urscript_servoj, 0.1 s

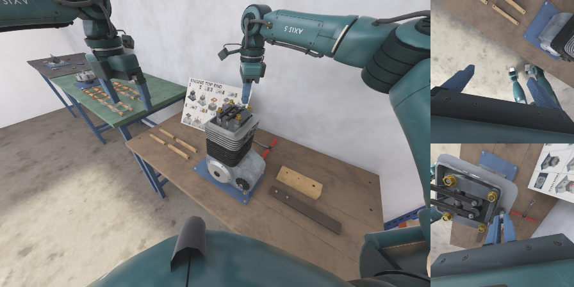R joints 112 24 -104 62 -70 95 -43, 571 -175 352, 0 0 -100, 99 -17 0, 7. L joints 125 29 -115 76 -60 91 13, 525 183 386, 0 0 -100, -46 -89 0, 110. Torso joints 348. Base. Head -7 43. Camera 112 -11 581, 73 -9 -68, -13 -99 0
servoj([1.9510, 0.4220, -1.8114, 1.0906, -1.2260, 1.6651, -0.7589]) # right
rq_move(238) # right
servoj([2.1782, 0.5075, -2.0081, 1.3217, -1.0410, 1.5965, 0.2276]) # left
rq_move(0) # left
set_torso([0.348])
set_base([0.000, 0.000, 0.0000])
set_head([-0.1266, 0.7489])

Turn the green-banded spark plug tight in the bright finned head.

servoj([1.9658, 0.4177, -1.8408, 1.0902, -1.1972, 1.6519, -0.2572]) # right
rq_move(255) # right
servoj([2.1782, 0.5092, -2.0083, 1.3236, -1.0414, 1.5959, 0.2280]) # left
set_base([0.000, 0.000, -0.0001])
set_head([-0.1239, 0.7488])
